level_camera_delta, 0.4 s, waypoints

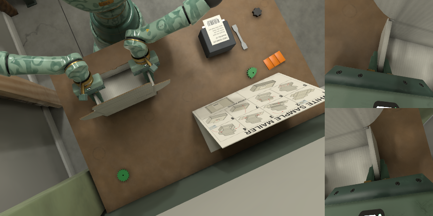R -256 1006 125, 21 85 -47, -91 0 -41, 10. L -45 1008 217, 20 86 -46, -91 0 -41, 10. Base. Camera 1051, 1 100 9, 100 -1 0

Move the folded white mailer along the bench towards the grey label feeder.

R518497567500501500499 L519498566500501500499 B500500500
